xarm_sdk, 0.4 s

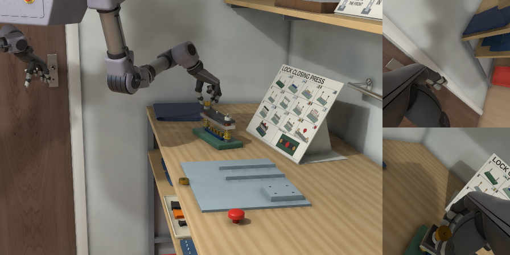R 542 -320 130, -1 1 -100, 78 -63 -2, 23, tips 15 28 124, 22 66 125, 5 65 125, -12 41 57, -28 39 52. L 320 340 175, 0 0 -100, -100 0 0, 96, tips 15 12 123, 26 -105 124, 5 -106 125, -16 -106 122, -40 -102 103. Base. Camera -1264 -1224 589, 85 46 -27, 48 -88 1
right.set_servo_cartesian([541.8, -320.0, 129.9, -179.1, 0.0, 50.9])
right.set_gripper_position(202)
right.move_thumb(14.9, 27.5, 124.0)
right.move_index(22.1, 65.8, 125.1)
right.move_middle(5.0, 65.0, 125.0)
right.move_ring(-11.6, 41.0, 56.9)
right.move_little(-27.6, 39.4, 51.6)
left.set_servo_cartesian([320.1, 340.4, 174.8, -179.9, 0.2, -90.0])
left.set_gripper_position(850)
left.move_thumb(15.0, 12.0, 123.1)
left.move_index(25.9, -105.4, 124.4)
left.move_middle(5.0, -106.2, 125.3)
left.move_ring(-16.1, -106.4, 121.7)
left.move_little(-39.7, -102.0, 103.2)
base.move(0.0, 0.0, 0.0)

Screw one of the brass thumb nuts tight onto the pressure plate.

right.set_servo_cartesian([544.2, -319.9, 129.6, -180.2, 0.6, -1.3])
right.set_gripper_position(71)
right.move_thumb(17.3, 42.7, 119.7)
right.move_index(21.2, 57.3, 122.6)
right.move_middle(5.0, 59.0, 122.9)
right.move_ring(-11.6, 43.5, 55.5)
right.move_little(-27.6, 40.5, 50.5)
left.set_servo_cartesian([320.1, 339.9, 174.7, -179.9, 0.1, -90.0])
base.move(-0.1, 0.0, 0.0)
